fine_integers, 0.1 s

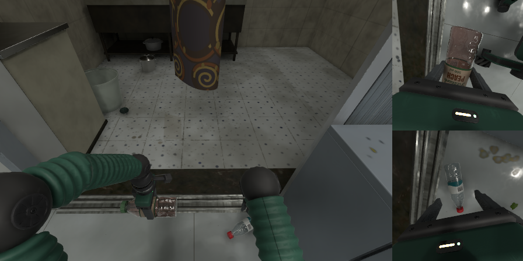R 486 -264 143, 0 0 -100, -85 -52 0, 96. L 432 179 374, 0 0 -100, -100 -1 0, 69. Base. Camera 116 1 1067, 74 1 -67, 2 -100 0
48574,-26395,14319,27378,-15372,-35,9600,43176,17897,37354,22274,-22128,15,6880,0,0,0

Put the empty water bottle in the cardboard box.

48699,-26492,13370,26962,-16081,-50,9600,43165,17906,37370,22272,-22127,12,6700,-2,0,0
